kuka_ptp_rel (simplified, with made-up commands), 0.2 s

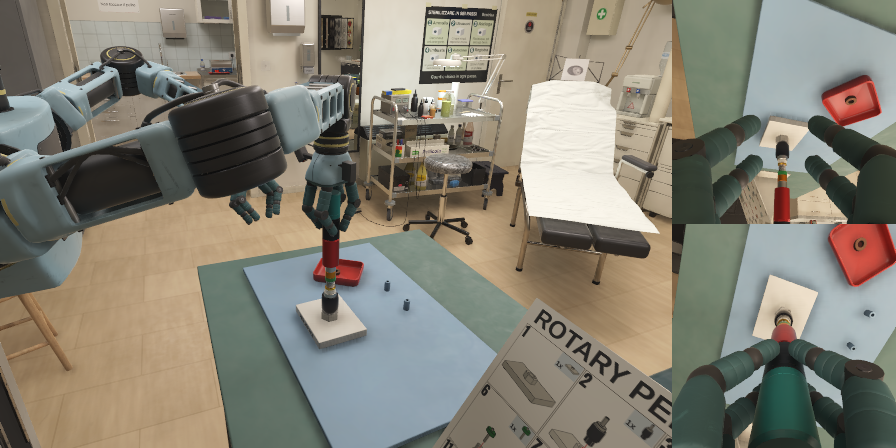R joints 110 29 -104 82 -73 89 -147, 529 -130 1094, 1 0 -100, 95 30 0, 6, tips 19 -11 131, 19 11 131, -19 12 131, -19 -12 131. L joints 121 49 -127 113 -61 44 62, 470 100 1034, 13 -48 -87, 97 26 0, 36, tips 19 26 131, 19 -26 131, -19 -26 131, -19 26 131. Torso joints 740. Base. Camera 221 -753 1407, 41 81 -41, 89 -45 2

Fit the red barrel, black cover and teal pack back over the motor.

R: PTP_REL {A1 -1.41, A2 0.12, A3 -0.50, A4 0.49, A5 -1.07, A6 -1.47, A7 0.27}
R: GRIP(0.0)
L: GRIP(35.8)
